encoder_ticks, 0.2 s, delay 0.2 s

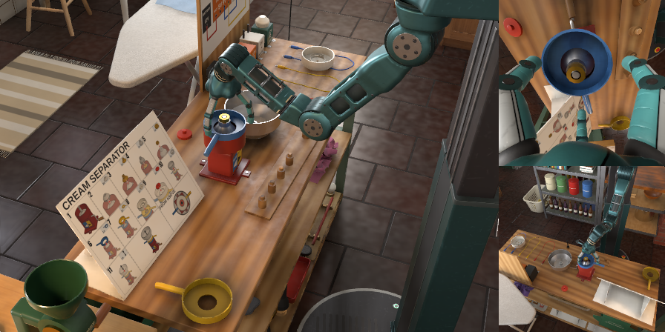R joints 22 28 92 -22 -86 -150, 524 -222 211, 0 -1 -100, -55 84 -1, 134, tips 0 -76 153, 65 38 153, -65 37 153. Torso joints 772. Base. Camera 309 1237 1290, 7 -76 -65, -99 -11 1
2294,2366,3094,1797,1075,342,134,0,-76,153,65,38,153,-65,37,153,772,0,0,2048

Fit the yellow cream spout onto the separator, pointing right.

2174,2304,3215,1803,1016,314,133,0,-75,153,65,38,153,-65,37,153,772,0,0,2048
